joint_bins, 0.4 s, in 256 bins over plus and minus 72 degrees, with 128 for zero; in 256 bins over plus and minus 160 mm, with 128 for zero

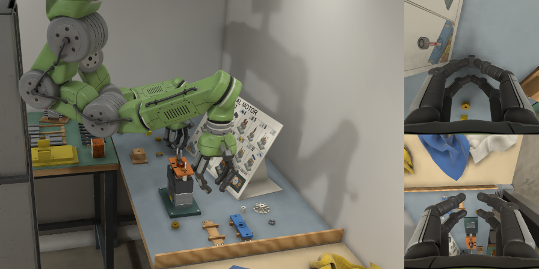R joints 30 -34 93 58 109 161 -102, 391 -375 1075, 0 0 -100, -100 0 0, 20, tips 18 -18 147, 18 18 146, -18 18 147, -18 -18 147. L joints 20 13 0 79 143 113 152, 478 338 824, 0 -1 -100, -88 -48 0, 7, tips 18 11 146, 18 -12 146, -18 -6 146, -18 4 146. Torso joints 829. Base. Camera 18 -1387 1703, 28 86 -42, 96 -28 7

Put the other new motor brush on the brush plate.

128 128 128 128 128 128 128 41 128 128 128 128 128 128 128 128 128 128 128 128 121 117 143 145 109 160 88 0 128 128 128 128 128 128 128 128 128 128 128 128 128 128 128 128
